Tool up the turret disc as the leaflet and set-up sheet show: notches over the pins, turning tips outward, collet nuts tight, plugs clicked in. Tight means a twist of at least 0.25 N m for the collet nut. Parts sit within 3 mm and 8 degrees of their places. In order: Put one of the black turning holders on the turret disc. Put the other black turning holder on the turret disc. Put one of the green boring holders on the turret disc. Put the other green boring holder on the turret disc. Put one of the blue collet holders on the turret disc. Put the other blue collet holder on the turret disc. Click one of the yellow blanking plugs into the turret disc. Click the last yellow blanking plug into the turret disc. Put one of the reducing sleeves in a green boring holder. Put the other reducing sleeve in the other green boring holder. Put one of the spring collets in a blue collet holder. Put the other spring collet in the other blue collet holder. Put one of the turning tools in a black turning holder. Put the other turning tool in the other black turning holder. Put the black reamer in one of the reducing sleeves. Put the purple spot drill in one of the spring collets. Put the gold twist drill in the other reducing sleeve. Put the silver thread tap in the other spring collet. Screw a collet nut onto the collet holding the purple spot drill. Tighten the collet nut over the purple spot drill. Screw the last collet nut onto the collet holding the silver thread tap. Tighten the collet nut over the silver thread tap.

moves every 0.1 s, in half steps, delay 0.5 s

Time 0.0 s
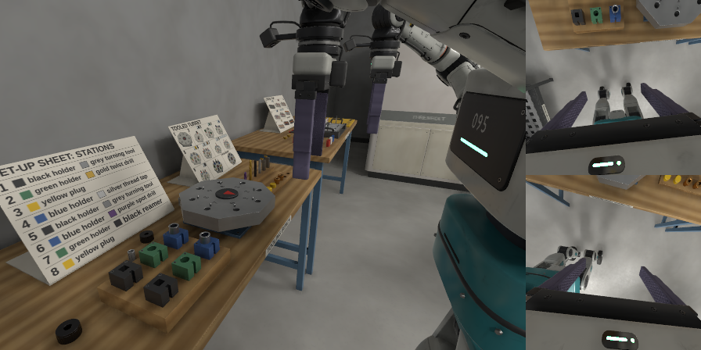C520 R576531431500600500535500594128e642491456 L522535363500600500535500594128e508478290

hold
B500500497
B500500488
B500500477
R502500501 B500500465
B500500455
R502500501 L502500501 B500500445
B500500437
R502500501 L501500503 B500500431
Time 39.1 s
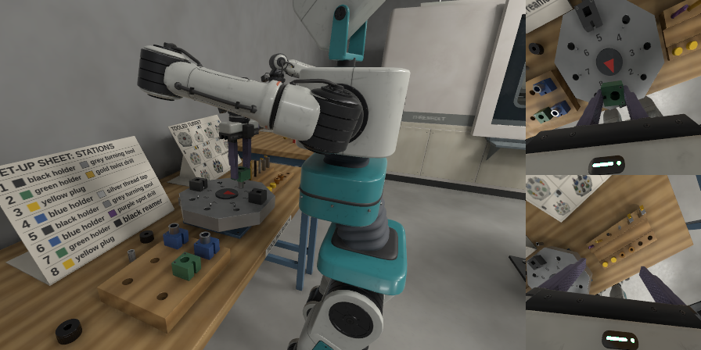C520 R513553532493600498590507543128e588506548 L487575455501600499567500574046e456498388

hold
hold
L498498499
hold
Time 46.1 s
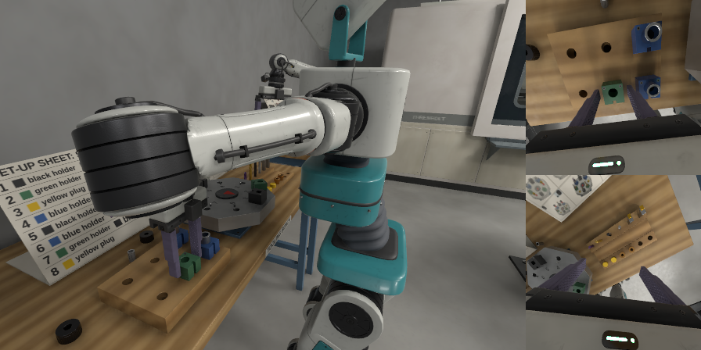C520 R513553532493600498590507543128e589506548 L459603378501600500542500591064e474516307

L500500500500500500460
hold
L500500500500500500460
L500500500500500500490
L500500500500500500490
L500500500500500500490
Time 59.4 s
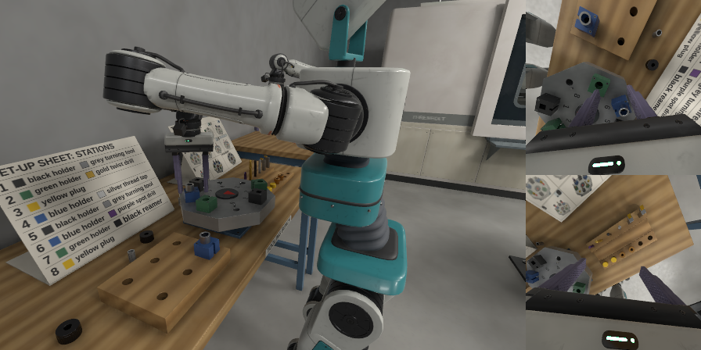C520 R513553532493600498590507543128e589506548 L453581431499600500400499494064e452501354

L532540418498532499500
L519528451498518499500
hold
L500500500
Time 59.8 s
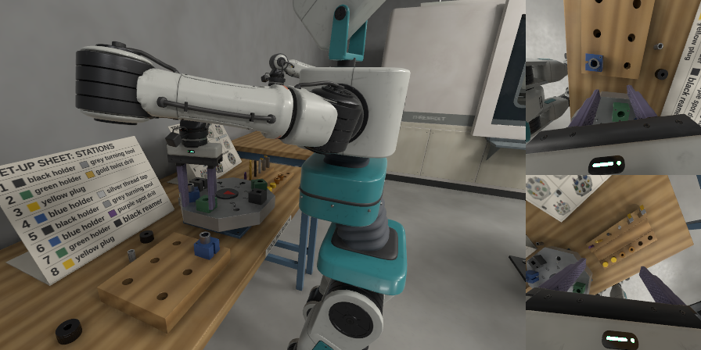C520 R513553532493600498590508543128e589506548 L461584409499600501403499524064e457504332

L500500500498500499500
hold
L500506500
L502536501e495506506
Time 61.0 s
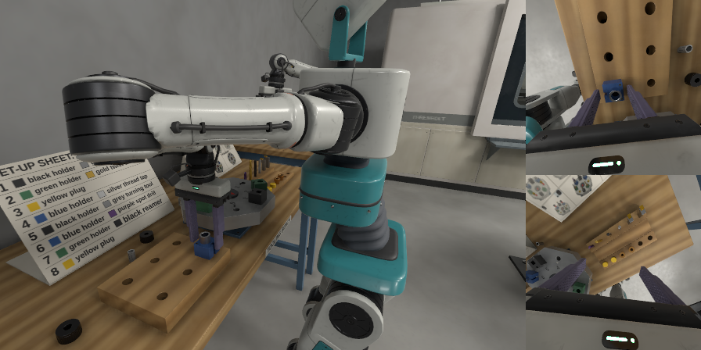C520 R513553532493600498590507543128e588506548 L467602396501600500409501542064e460512325

L500500500500500500460
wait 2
L500500500500500500460
L500498500500500500490
L500498500500500500490
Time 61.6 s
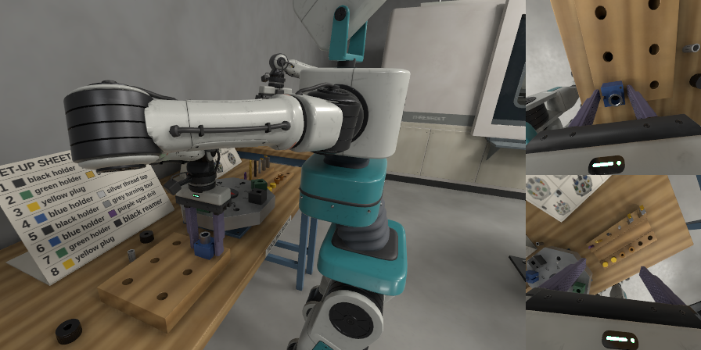C520 R513553532493600498590507543128e588506548 L467604396501600500409501542064e460513325

L500498500500500500490
hold
hold
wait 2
L500452500
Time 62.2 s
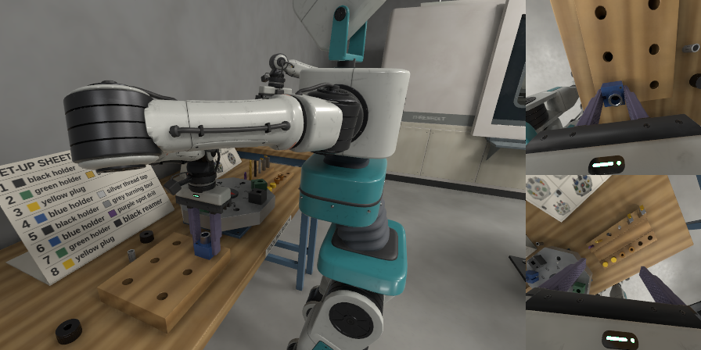C520 R513553532493600498590507543128e588506548 L467604396501600500409501542046e460513325

L500412500
L502430501
L502470501
hold
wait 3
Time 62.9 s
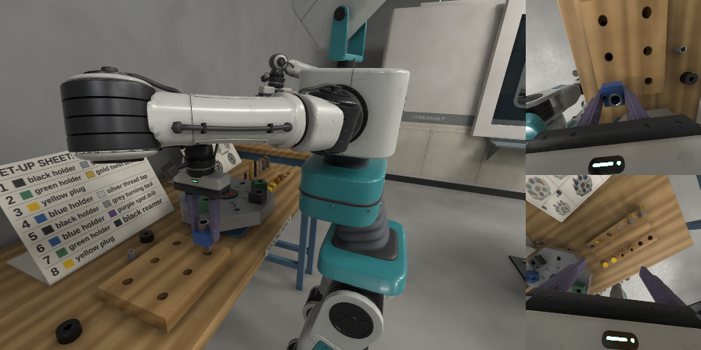C520 R513553532493600498590507543128e588506548 L467593396501600500409501542046e462510323

L499452517500508500500e496472514
L497412539500518500500e488454534
L497410567501522503500e477452562
L497434590500524500500e469460589
L495456604500524500500e469468603
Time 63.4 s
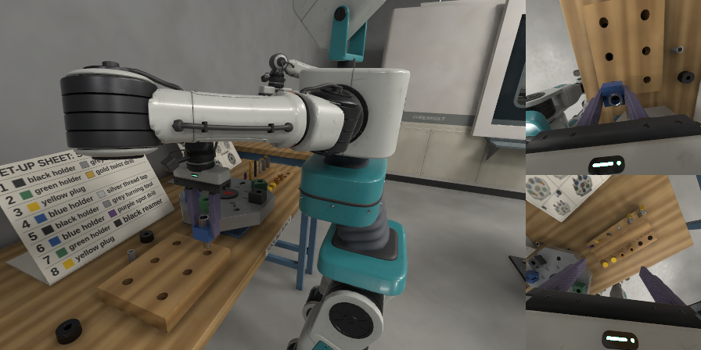C520 R513553532493600498590507543128e588506548 L467592396501600500409501542046e462509323

L495470608502524501500e476478606
L496478611502524501500e483484605
L497484614502522501500e490490608
L497486614502522501500e499496610
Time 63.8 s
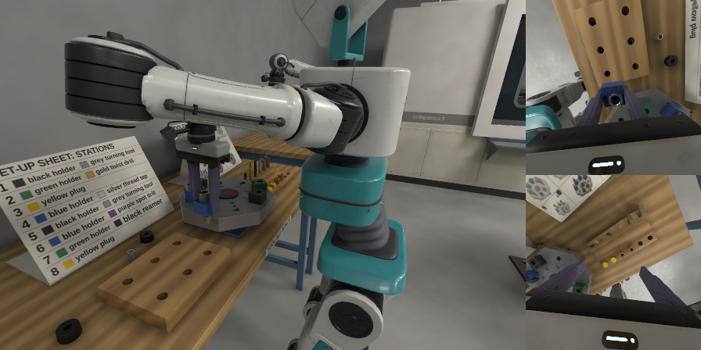C520 R513553532493600498590507543128e589506548 L466575409501600499417501555046e457499336

L495486613504524502500e506498603
L495486613504524502500e514502602
L495488613502524501500e522506603
L493490612502522501500e530510605
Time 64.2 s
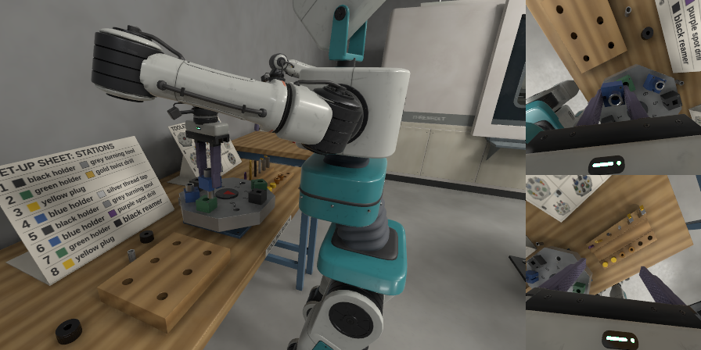C520 R513553532493600498590507543128e588506548 L465571430501600499427502568046e453496354

L492496614502522501500e540514603
L493510612504524502500e547522602
L493528603504524502500e552534600
L493558579503522504500e545544577
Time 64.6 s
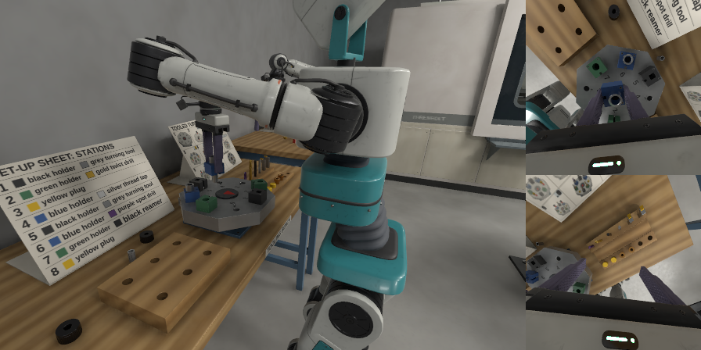C520 R513553532493600498590507543128e588506548 L464569455501600499440501580046e454496378

L495576553503518504500
L494552526501510503500
hold
L495498497502500501500
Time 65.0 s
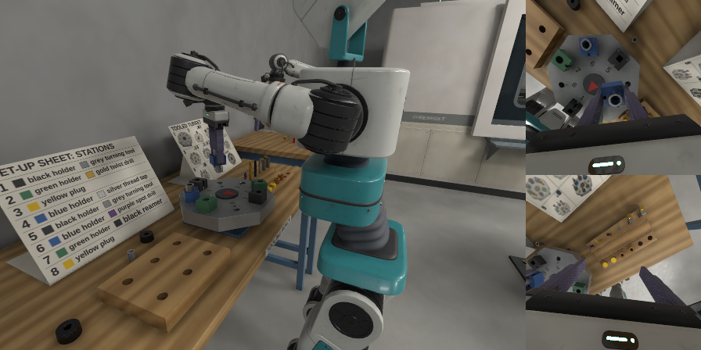C520 R513553532493600498590507543128e588506548 L463572482502600499457502590046e466502408

hold
hold
hold
hold
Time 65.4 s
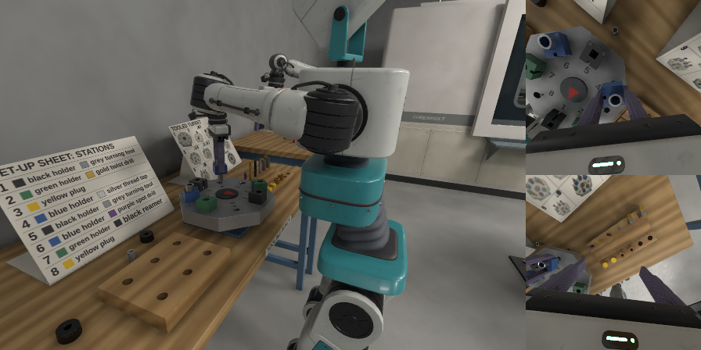C520 R513553532493600498590507543128e588506548 L462583490501600499465501594046e471509416

L499502502499500502500
L497508501
L499510502
L500506500
L500502500
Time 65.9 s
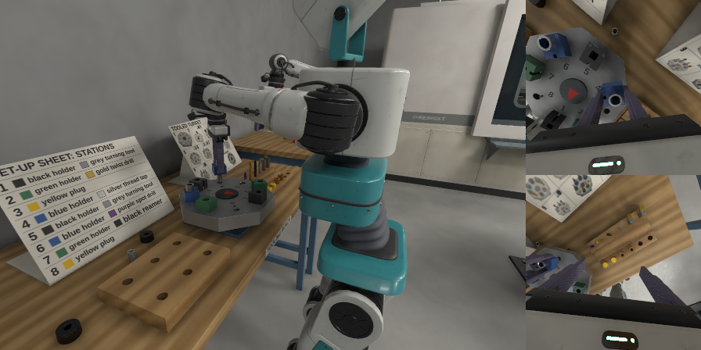C520 R513553532493600498590507543128e588506548 L462583489501600500465500594046e470509415

hold
hold
hold
L500514500
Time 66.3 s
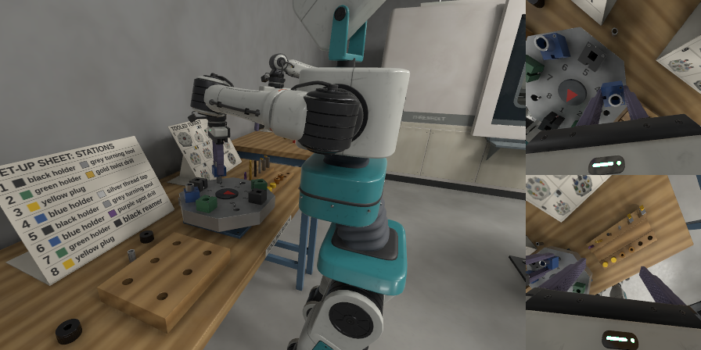C520 R513553532493600498590507543128e588506548 L462586490500600500465500594046e471511416

L500532500
L500530500
L500518500500500500514
L500508500
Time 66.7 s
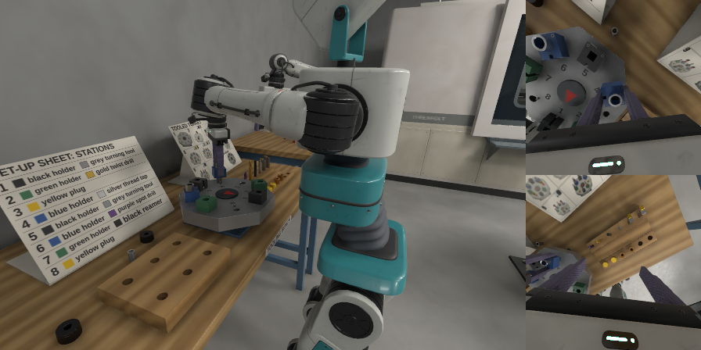C520 R513553532493600498590507543128e588506548 L462586490500600500465500594046e471511416

hold
hold
hold
hold
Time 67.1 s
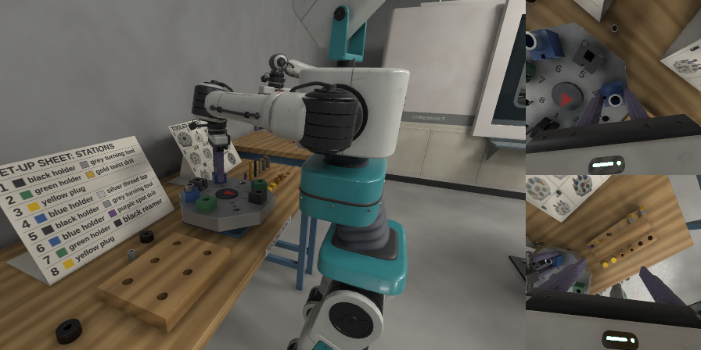C520 R513553532493600498590507543128e588506548 L462593490500600499465501594046e471515416

hold
R498540481499512497460 L500448500
R495582464499526497460 L499400493
R496596458499532497460 L496406458
R496594456499532497460 L489442420500500500500
R495594455500532496460 L483472392
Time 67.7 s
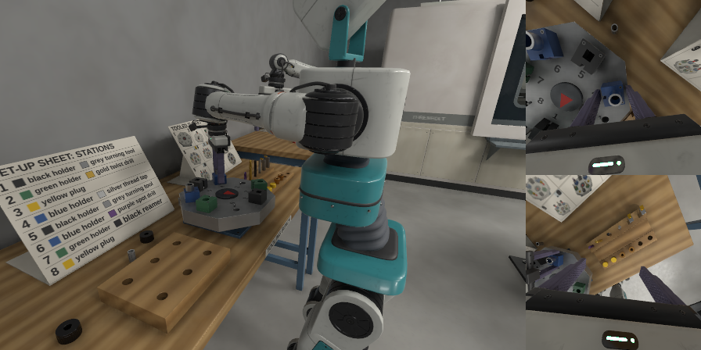C520 R513553532493600498590507543128e588506548 L462593490500600500465500594060e471515416

R496594458500534496460 L481490378
R496594458499534497464 L482498374
R496594458499532497500e464518501 L482500374
R497594461499530497500 L482498374
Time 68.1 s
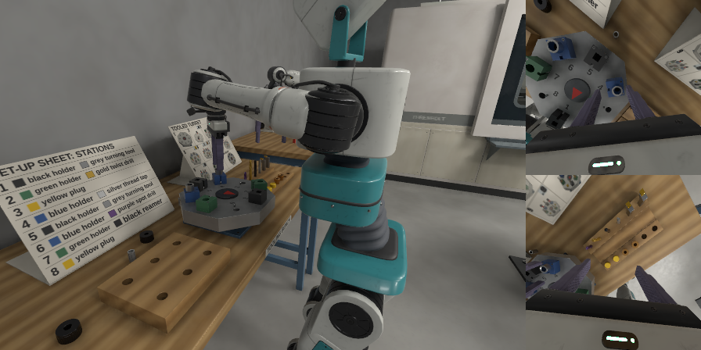C520 R512569525495600499597505525088e586510549 L461576484499600500465500594060e464503406

R496588467501528498500 L481498373e488488381
R499556479501516498500 L481500373
L482498374
R500500500499500502500 L483500372
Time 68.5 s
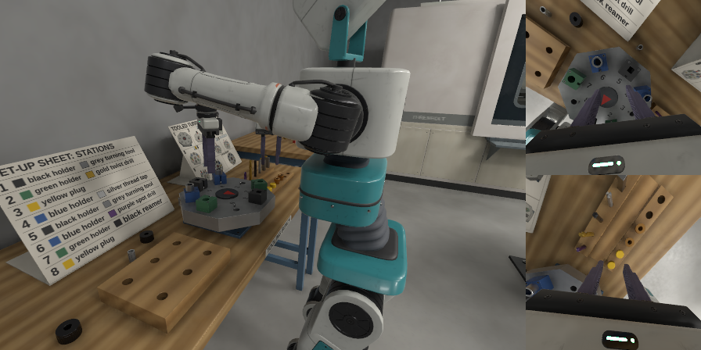C520 R511591515498600500600502499044e578515549 L457573458499600501465499594060e453500379

L482500374
L482498374
L481498373
L481500373e558516392
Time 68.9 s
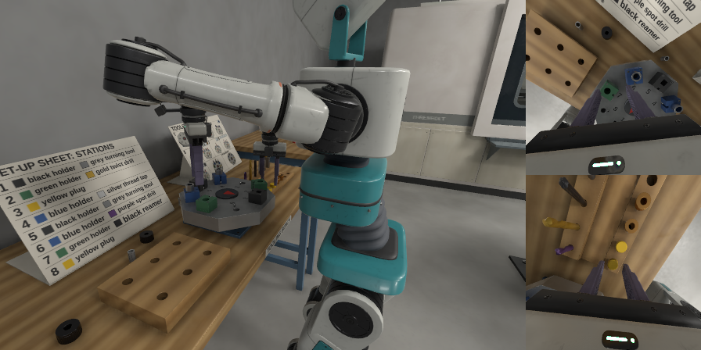C520 R511606509501600500599499484044e572519548 L453572431499600501465499594060e453499352

L482500374
L482498374
L483498383
L491500427
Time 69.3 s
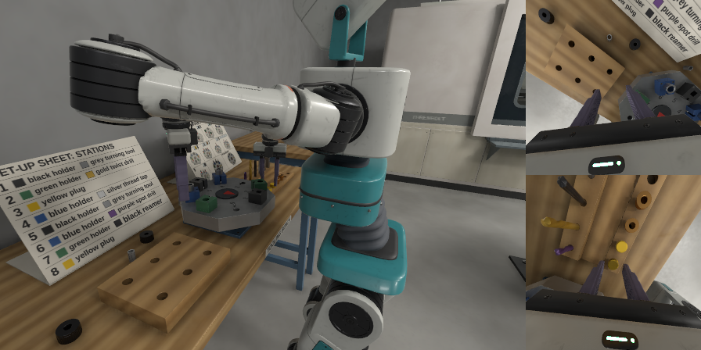C520 R511606509500600500599500484044e572519548 L449572404499600501465499594060e461503325

L497502474
hold
hold
hold
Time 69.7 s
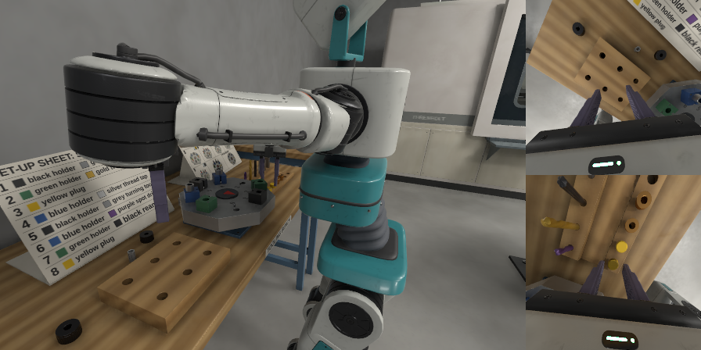C520 R511606509500600500599500484044e572519548 L445571377500600501465499594060e477509305

L501500498
R500508500
R498522499500502500500
R498528499
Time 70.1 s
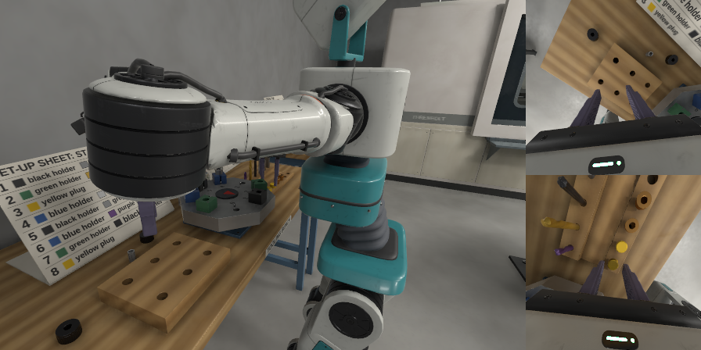C520 R511606510500600500599500484044e572519548 L445571371500600500465500594060e478510304

R500526500
R500516500
R500506500
hold
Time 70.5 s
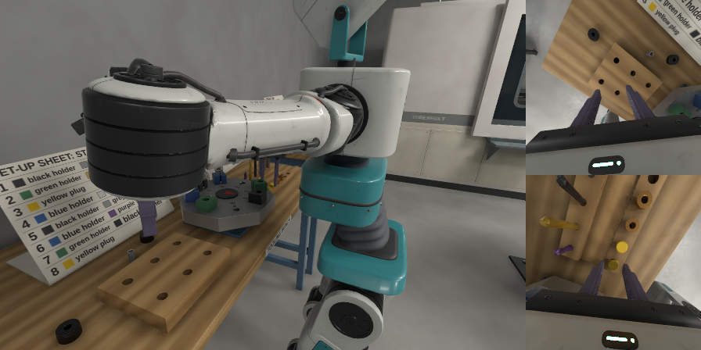C520 R511608509500600500599500483044e572520548 L445571370500600500465500594060e478510304

R500500500500500500460
R500500500500500500460
R500500500500500500460
R500500500500500500462
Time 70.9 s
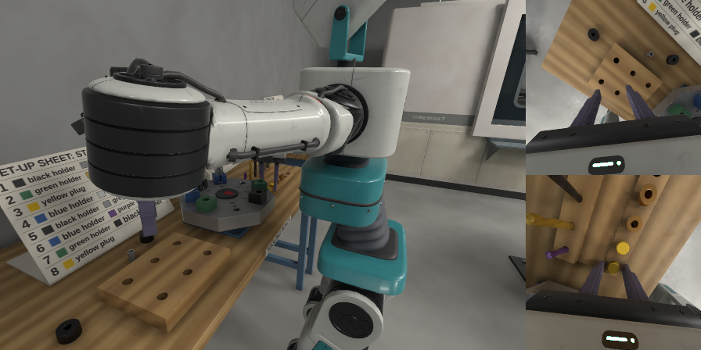C520 R511611509500600500599500483044e571522548 L445571370500600500465500594060e478510304

hold
hold
hold
hold
hold
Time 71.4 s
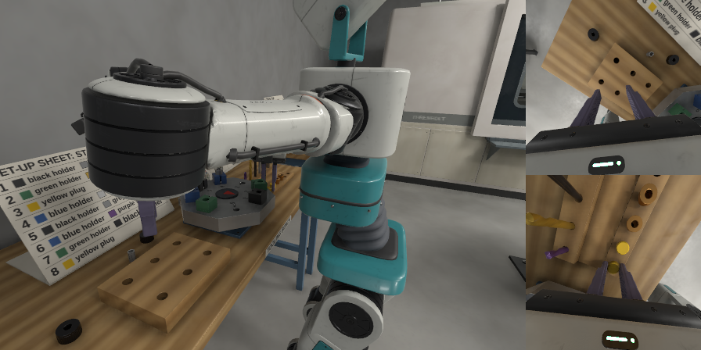C520 R511612509500600500599500483026e571522548 L445571370500600500465500594060e478510304

hold
R500462500
R500428500
R501446498
hold
R500500500
hold
R498494499
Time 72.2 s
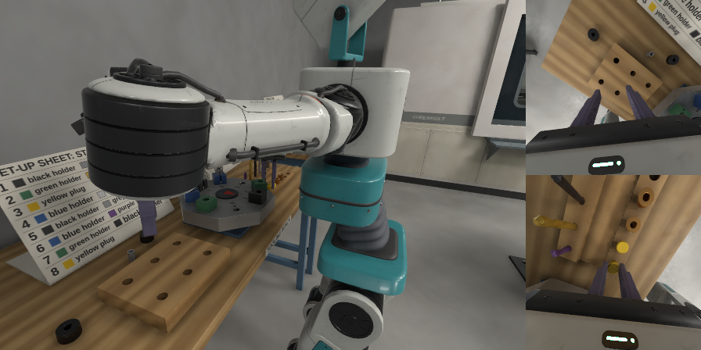C520 R510606509499600500599501483026e572521548 L445571371500600500465500594060e478510304

R488462492500504500500
R474430481500506500500
R455432463500508500500e444470491
R439450451500510500500
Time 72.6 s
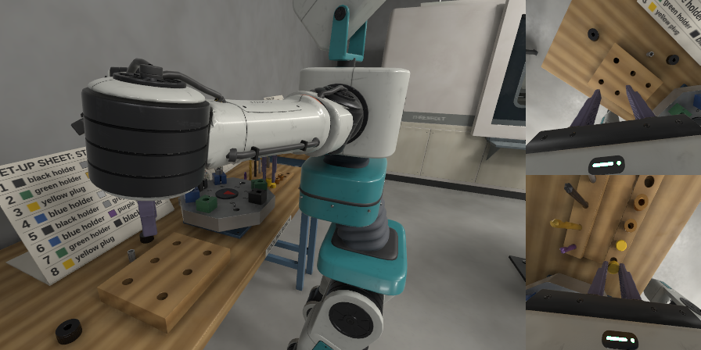C520 R511602509500600500599500483026e573518548 L445571370500600500465500594060e478510304

R426468445500510500500
R423482443498508499500
R428504446500508500500
R438520453499508502500
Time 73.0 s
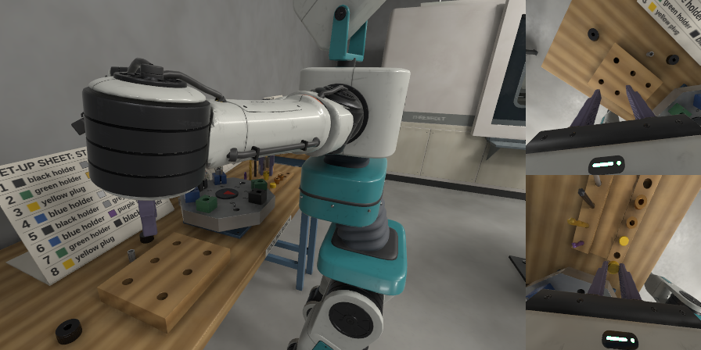C520 R505590505500600500598500479026e567514548 L445571370500600500465500594060e478510304

R463516471
hold
hold
hold
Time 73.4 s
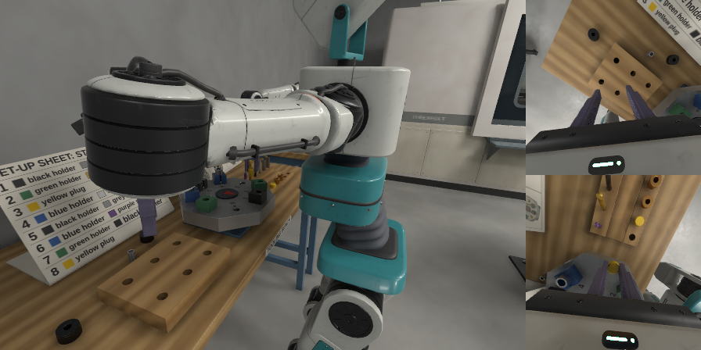C520 R489586493501600500596499472026e546512541 L445571370500600500465500594060e478510304

R500502500
hold
hold
hold
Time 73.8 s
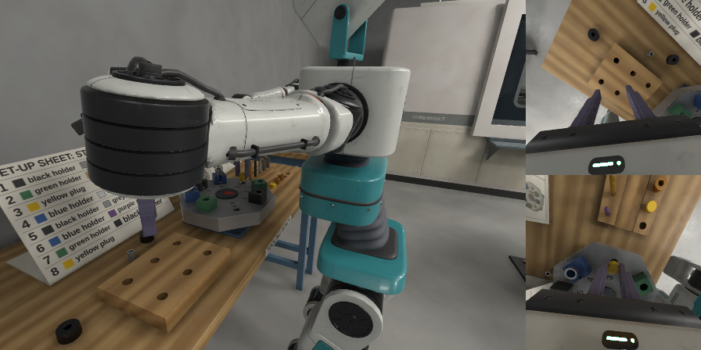C520 R484588489500600500596500470026e541513538 L445571370500600500465500594060e478510304

hold
R499514502
R501526503502500501500
R502518501
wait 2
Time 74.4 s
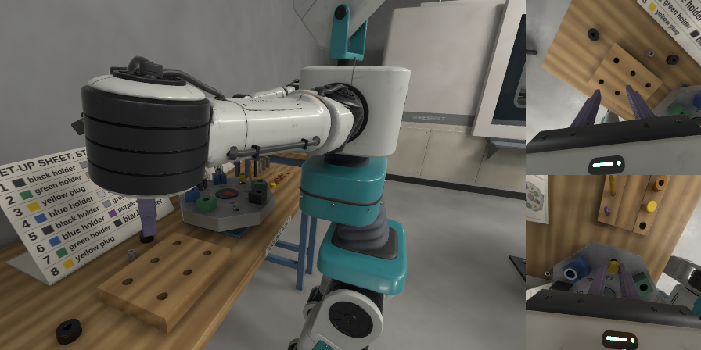C520 R485588489500600500596500470026e541514538 L445571370500600500465500594060e478510303

hold
hold
hold
hold
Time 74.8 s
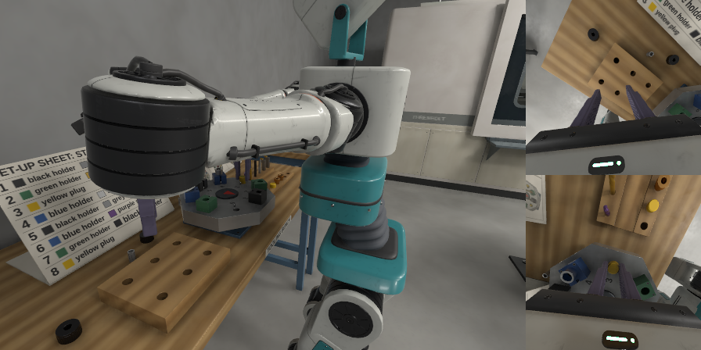C520 R485592489500600500596500470026e541515538 L445571370500600500465500594060e478510303

hold
R501506503
R501514503
R499518502e496500500
R499516502
R499510502
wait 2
R501502503
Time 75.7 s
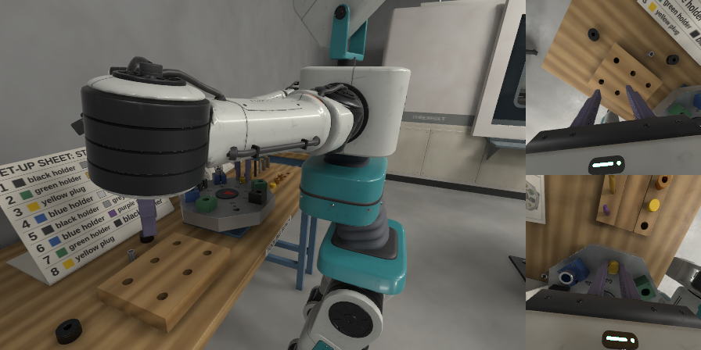C520 R485593489500600500596500470026e541516538 L445571370500600500465500594060e478510303

R501498503
R501496503
hold
hold
R499496502500500500514
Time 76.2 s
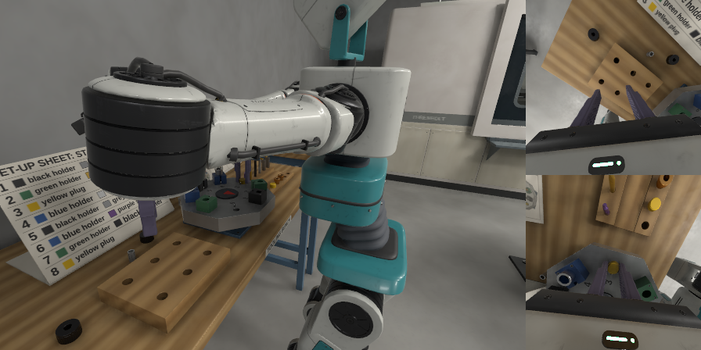C520 R485594489500600500596500471026e541515538 L445571370500600500465500594060e478510303

hold
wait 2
R500500500
hold
hold
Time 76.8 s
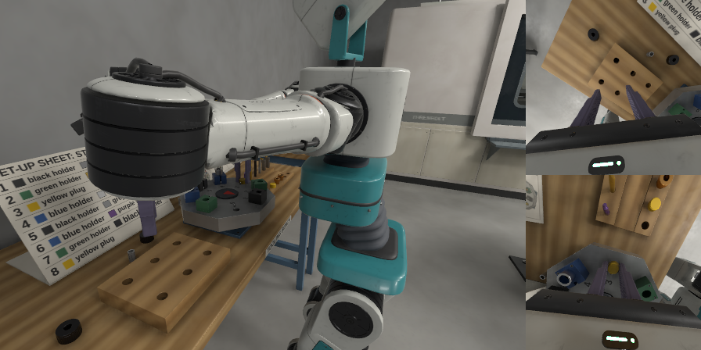C520 R485594489500600500596500471026e541515538 L445571370500600500465500594060e478510304

hold
R511460510500502500504
R525428523500504500500
R543458545500506500500
R561510562501508498500
R569540568501508498500
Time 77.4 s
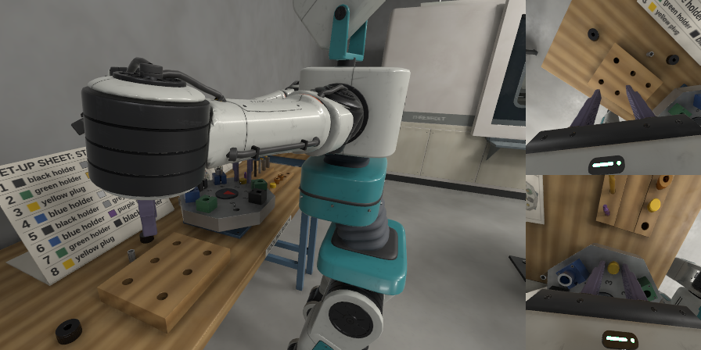C520 R485594489500600500596500470040e541515538 L445571370500600500465500594060e478510304

R568550568501508498500
R566552567500508500500
R566552567500506500500
R565556564501506498500
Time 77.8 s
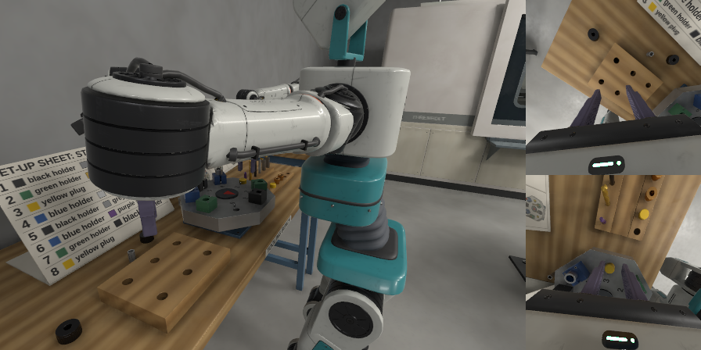C520 R492585496499600500594501467044e553512544 L445571370500600500465500594060e478510303

R556554555501506498500
R533534533
R512512512
hold
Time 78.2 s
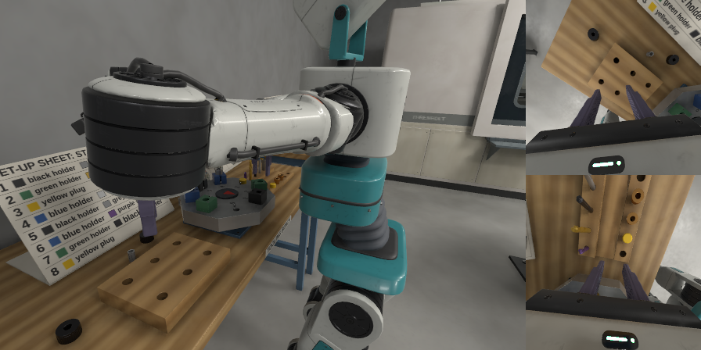C520 R506596512499600500592501461044e574517549 L445571370500600500465500594060e478510303

hold
R497514496e493500501
R497528496e487502500
R497530496
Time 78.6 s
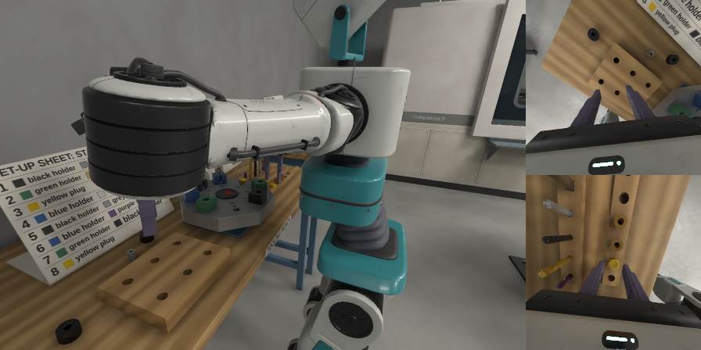C520 R516605521500600500591500459044e583519549 L445571371500600500465500594060e478510303

R498524499
hold
hold
R501500498
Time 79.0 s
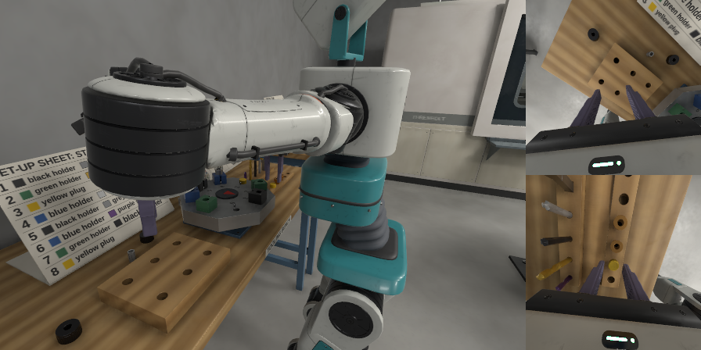C520 R516607521500600500591500459044e582519549 L445571370500600500465500594060e478510304

R501500498499500502460
R500500500499500502460
R500500500500500500460
R500500500500500500464
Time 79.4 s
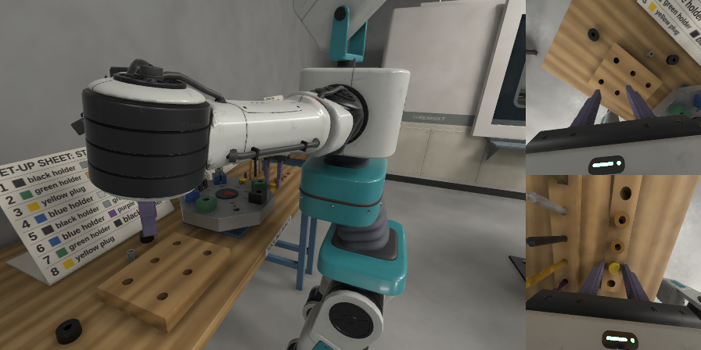C520 R515611521500600500591500459044e581520549 L445571370500600500465500594060e478510304

hold
hold
hold
hold
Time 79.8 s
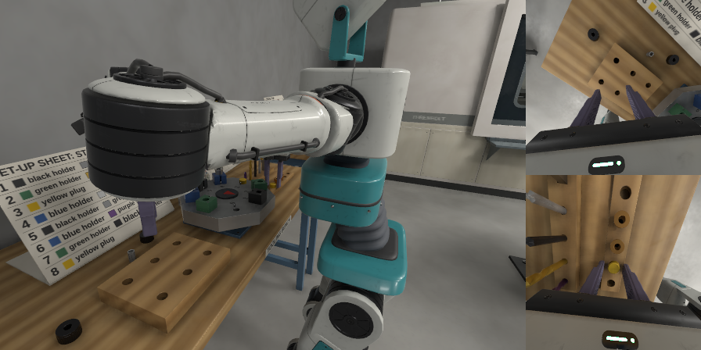C520 R515611521500600500591501459027e581520549 L445571370500600500465500594060e478510304

hold
hold
R500462500
R500430500
R500446500
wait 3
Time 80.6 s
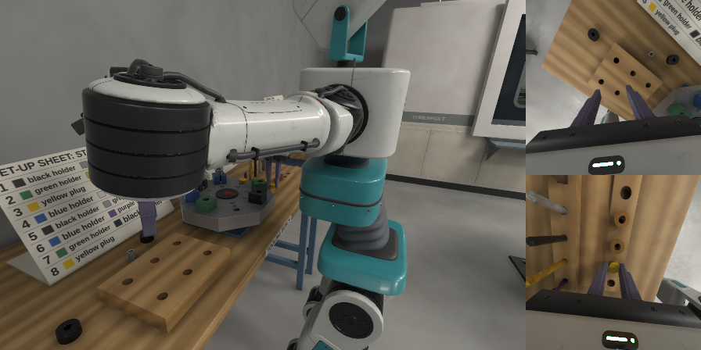C520 R515611521499600500591501459026e581520549 L445571370500600500465500594060e478510304

R496452489500492500500
R490408475500482500500
R481402451501478498500e464466501
R472420429501476498500e435468498
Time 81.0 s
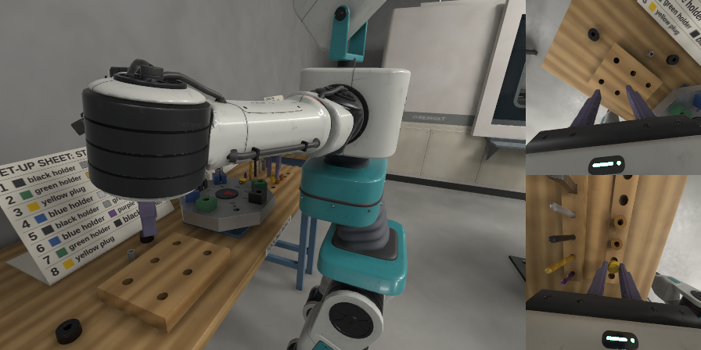C520 R515601521499600500591501459026e584518549 L445571370500600500465500594060e478510304

R464440412500476500500e418468492
R461460400498478499500
R459474394498478499500
R458484393498476499500
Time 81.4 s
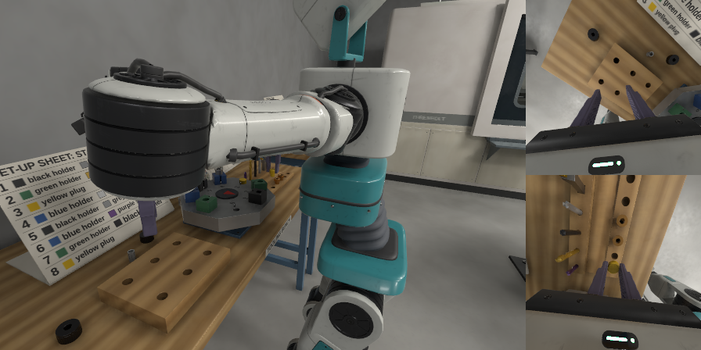C520 R514589517499600500594501467026e580513549 L445571370500600500465500594060e478510304

R458490393499476502500
R456490393499476502500
R459490392497476501500
R459492392497478501500e407488431
